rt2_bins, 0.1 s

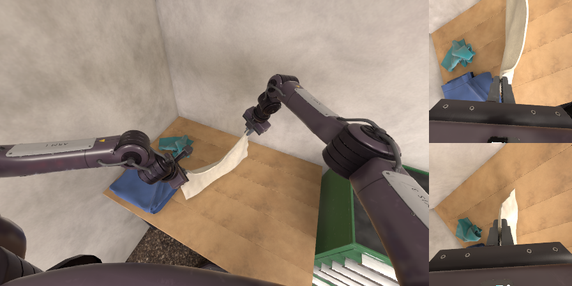R 693 -59 1059, 21 21 -95, -66 -69 -30, 3. L 443 182 1056, 49 -10 -87, -67 -69 -29, 4. Base. Head 9 49. Camera 135 14 1606, 65 10 -75, 15 -99 0

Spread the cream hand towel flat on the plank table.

0 125 124 118 128 128 128 255 125 126 118 129 130 128 255 128 128 128 128 128
